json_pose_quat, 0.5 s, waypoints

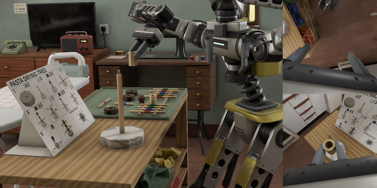R 454 -35 1117, 73 24 -64, 31 -95 0, 29. L 300 345 1135, 0 0 -100, -42 91 0, 110. Base. Camera 1076 1549 1391, -37 -90 -24, -92 39 -4
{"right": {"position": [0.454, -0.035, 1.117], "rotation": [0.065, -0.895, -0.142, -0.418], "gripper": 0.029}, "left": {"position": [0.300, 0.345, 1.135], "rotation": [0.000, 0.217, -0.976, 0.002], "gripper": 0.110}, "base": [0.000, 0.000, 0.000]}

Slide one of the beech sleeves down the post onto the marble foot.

{"right": {"position": [0.510, -0.019, 1.113], "rotation": [0.065, -0.895, -0.141, -0.417], "gripper": 0.000}, "left": {"rotation": [0.001, 0.214, -0.977, 0.000]}}
